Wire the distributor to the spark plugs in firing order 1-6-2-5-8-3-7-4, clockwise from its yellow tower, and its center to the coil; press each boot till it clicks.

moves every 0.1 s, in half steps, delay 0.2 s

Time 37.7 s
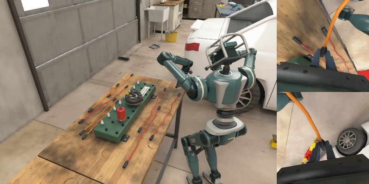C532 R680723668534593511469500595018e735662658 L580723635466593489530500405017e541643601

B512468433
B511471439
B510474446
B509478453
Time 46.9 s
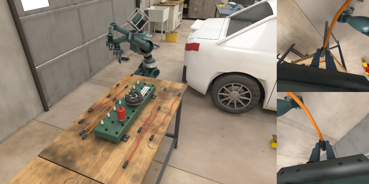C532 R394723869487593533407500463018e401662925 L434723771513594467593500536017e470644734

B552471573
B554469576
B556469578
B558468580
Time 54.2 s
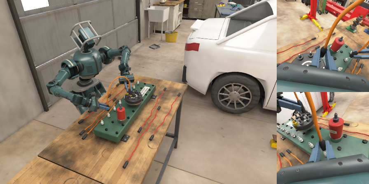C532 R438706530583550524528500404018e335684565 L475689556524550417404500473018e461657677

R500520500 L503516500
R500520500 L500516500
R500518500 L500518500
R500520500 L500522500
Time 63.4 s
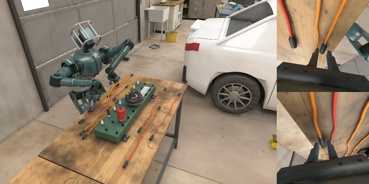C532 R391745577479587455592501460026e342670566 L437743679520587546409500541026e469648693

L497504503
R500502500
hold
hold
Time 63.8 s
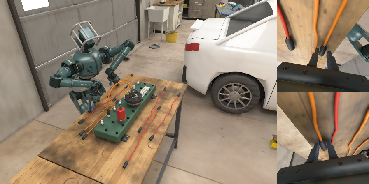C532 R391747576480587455592501460026e342672566 L436745680520587546409500541026e469650693

L502500499500500500497
hold
hold
L500510500
R500502500500500500474 L500518500500500500478
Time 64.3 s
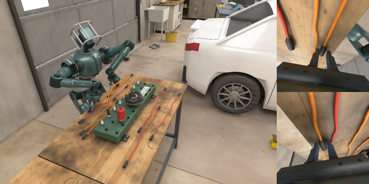C532 R391747576480587454592501460026e342672566 L436745680520587545409500541023e469650693

L500514500
hold
hold
R500500500 L499506498
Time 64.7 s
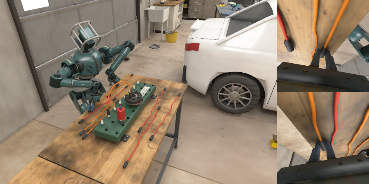C532 R391747576480587454592500460018e342672566 L436747680521586546409500541018e469651692

R501486502506500498500 L499492498494500502500
R501466504510500497500 L498474494491500505500
R503442510515500493500 L495446491485500507500e505460550
R507428515516500492500 L493430485484500508500e504454561
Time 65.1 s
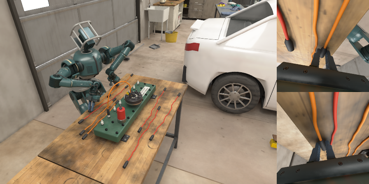C532 R391745576481588457592501460018e341671566 L436746679520588544409500541018e469650692

R508434516515500493500 L493436485485500507500e502464556
R507452515512500495500 L494454487488500505500e501478538
R504476507 L497476490
R501492502 L499492496
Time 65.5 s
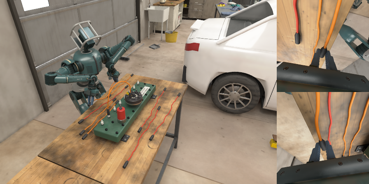C532 R392732579485593466592500460018e334667567 L435733677515593534409500541018e470642703

hold
hold
hold
hold
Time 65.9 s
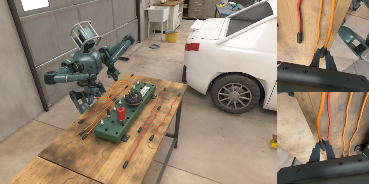C532 R392730580486593468592500460018e333666567 L435731676515593533409500541018e470641706

hold
L500500500498500501500
hold
B502498506
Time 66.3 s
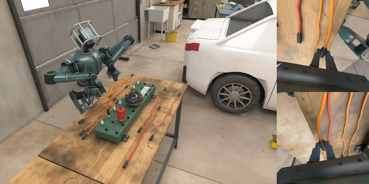C532 R392730580486593467592500460018e333666567 L435731676515593533409500541018e470641706

L499500498 B505492520
B510484538
B515478553
B518474562
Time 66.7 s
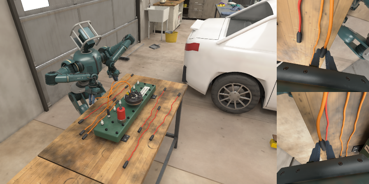C532 R396730579487593467593500464018e336666565 L435731676513594532407500537018e470641707

B518474563
R501500502 B516477557
B512482545
B507489527
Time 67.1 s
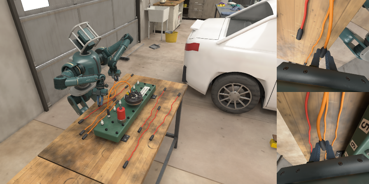C532 R415730573493593465598500480018e357666550 L436731676507594534402500521018e465641712

hold
hold
hold
hold
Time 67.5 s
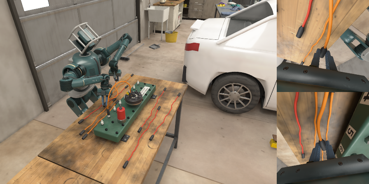C532 R423730572495593465599500487018e370666544 L437731676505594535401500514018e463641715

hold
R502486490505504496500 L506492489494500501500
R505466481511508491500 L513482475487498501500
R508440464521512484500 L525468452478496501500
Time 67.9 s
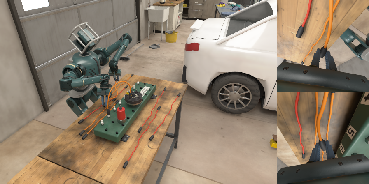C532 R422730572495594465599500487018e369666544 L437731676505594535401500514018e463641715

R511418451528518479500 L535456435470494502500
R514402442532522473500 L541446419463494501500
R512394438534524472500 L546440410461494500500e496496526
R504394435535526470500 L547436399458494499500e497496514
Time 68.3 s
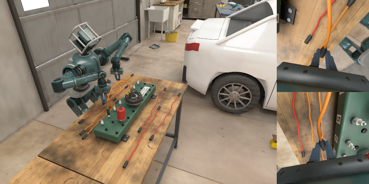C532 R424716564504598481596491475018e357667542 L443723665503598518401501511018e463641720

R499396433535526470500 L546434390454494500500e500500504
R492400427534526468500 L544436387452494501500
R490406417534528468500 L543436383452494499500
R490418408534528468500 L543440379452492499500
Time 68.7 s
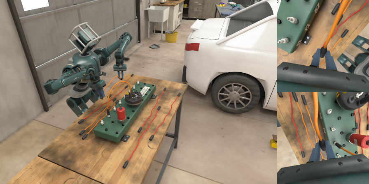C532 R425694550525597503587480455018e344670542 L452709644503599487400504506017e463640724

R498430400535528470500 L541446375452492501500e507512466
R516448397533528470500 L542452372454494500500e508514457
R537464399532528473500 L541456375456494500500e507518451
R555482415528526475500 L543462383459494501500e509524450
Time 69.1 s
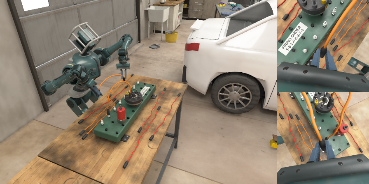C532 R424678531548585520570476433018e338672542 L461697619504589455400504499017e464643719

R568494440526524475500 L542466392461494500500e506526449
R585506474527522477500e531496497 L542466392462494499500e505530446
R598512501530520478500 L543464389463494501500e503536437
R606512517533514481500 L544464391463496501500e499536433
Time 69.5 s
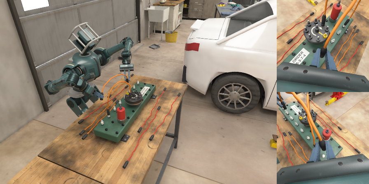C532 R435675515566570526553481417018e345670541 L470689595506573432400503494017e466648709

R600512524535508485500 L544468400467496499500
R579518522528502490500 L534482422474496500500
R557526515519500494500 L522502445483496501500
R530530509511500495500 L511520469489498500500
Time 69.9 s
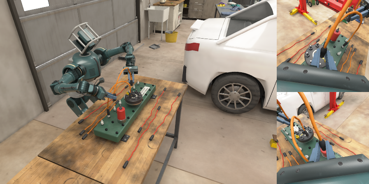C532 R456677519576554534544495410018e355670541 L480681574508555417400501491017e466655695

R512530503 L503526488
R501520502 L499520498
hold
hold
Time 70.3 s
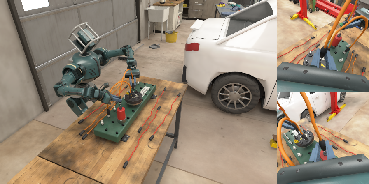C532 R462683520578550538544500410018e360673541 L482685568509550414401500489017e466661690

hold
R498508501 L499508503
R497516503 L499516503
R497520503 L501522502
R498520501 L501520502
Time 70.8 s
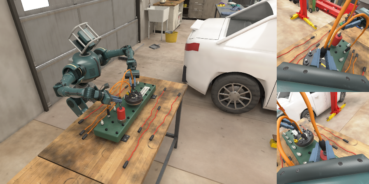C532 R462684520578550538544500410018e359674541 L482686568509550414401500489017e466661690

R500520500 L501518502
R500520500 L500518500
R500520500 L500522500
R500526500 L500524500
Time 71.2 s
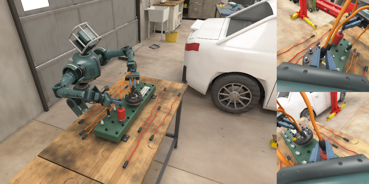C532 R461689521578550538544500410018e357676540 L482690569509550414401500489017e467663690

R500540500e493506499 L500524500e500502500
R499556498 L500530500
R499562498 L500534500
R499570498 L499536498
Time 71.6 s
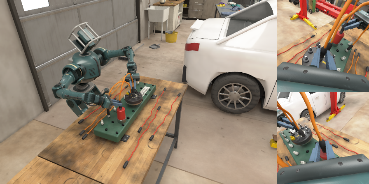C532 R461692521580547538543499410018e356677540 L482693569509548413401500489017e467664691

R499564498
hold
hold
hold
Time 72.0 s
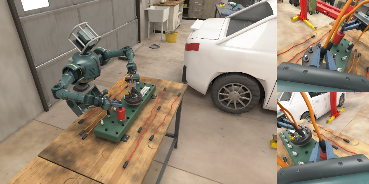C532 R461693521582544538543497410018e355679540 L482693569510546412401501489017e467664691

L499516498
L498506501510500502510
L498502501
L501496497
hold
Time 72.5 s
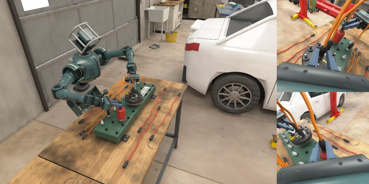C532 R461693521582544538543497410018e355679540 L481694569510549413401501489027e467664691

hold
L504504489
L504504485
L505506487501500502473
